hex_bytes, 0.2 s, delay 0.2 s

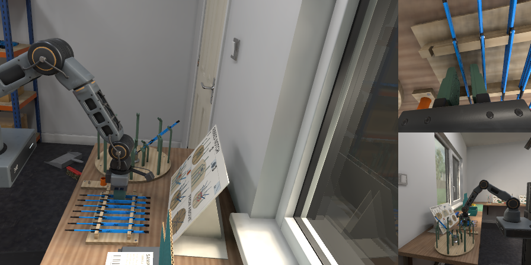R -197 638 881, -1 100 0, 12 0 -99, 21. Base. Camera 664, 5 38 92, 99 -13 0

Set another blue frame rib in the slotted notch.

804800809800800800FFF800800800
